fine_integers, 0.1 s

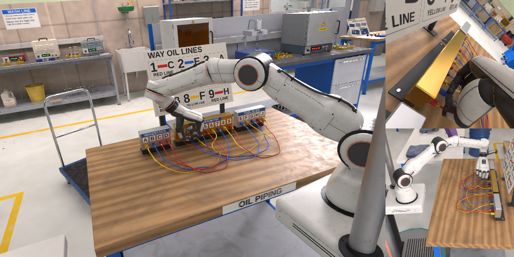R 688 204 46, -5 0 -100, -7 -100 0, 0, tips 24 56 155, 27 75 157, 10 64 90, -15 61 80, -31 59 73. Base. Camera -291 678 590, 82 -41 -41, -47 -88 -6
68758,20414,4649,31385,-1097,-723,0,2422,5606,15522,2685,7500,15724,952,6435,8986,-1455,6087,8037,-3136,5949,7253,0,0,0

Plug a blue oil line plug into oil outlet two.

68956,20339,4645,31391,-1079,-687,0,2531,6508,15064,2837,6653,15253,951,6415,9009,-1482,6114,8020,-3079,5949,7235,1,23,0
